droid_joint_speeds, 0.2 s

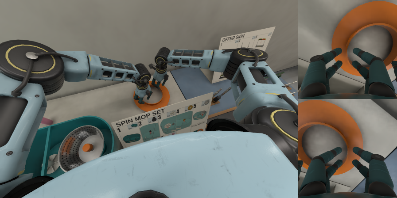R joints 76 45 -94 94 -102 76 -69, 488 -204 64, 0 -1 -100, 50 -87 0, 24, tips 18 -20 131, 19 20 131, -19 21 131, -19 -21 132. L joints 100 -9 -126 80 -70 56 19, 413 -75 64, 0 0 -100, 50 -87 0, 25, tips 19 21 131, 19 -21 131, -19 -21 131, -19 21 131. Torso joints 714. Base. Camera 116 -20 612, 45 -14 -88, -29 -96 0

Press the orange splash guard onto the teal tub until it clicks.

[-0.03, 0.00, 0.00, -0.02, -0.01, -0.05, -0.04, 0.78, 0.000, 0.000, 0.000, 0.000, 0.000, 0.000, 0.000, 0.000, 0.000, 0.000, 0.000, 0.000, -0.03, -0.01, -0.02, -0.01, -0.02, -0.02, 0.00, 0.77, 0.000, 0.000, 0.000, 0.000, 0.000, 0.000, 0.000, 0.000, 0.000, 0.000, 0.000, 0.000, 0.000, 0.000, 0.000, 0.00]
